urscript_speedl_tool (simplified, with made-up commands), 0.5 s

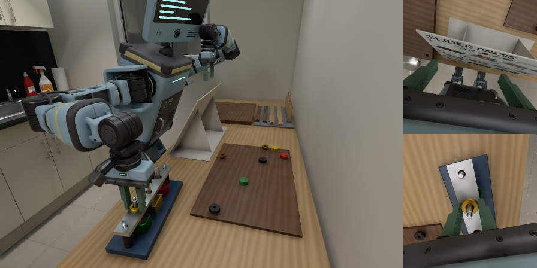R -180 379 439, 0 100 0, -98 0 21, 29. L 34 166 1133, 0 100 0, -29 0 -96, 110. Base. Camera 478, -1 39 92, 100 3 0

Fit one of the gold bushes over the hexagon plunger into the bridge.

right: speedl(in_tool([0.000, 0.000, 0.010, 0.00, 0.00, 0.00]), a=5)
right: rq_move(158)
left: speedl(in_tool([0.000, 0.000, 0.000, 0.00, 0.00, 0.00]), a=5)
left: rq_move(0)
set_base([0.000, 0.000, 0.000])
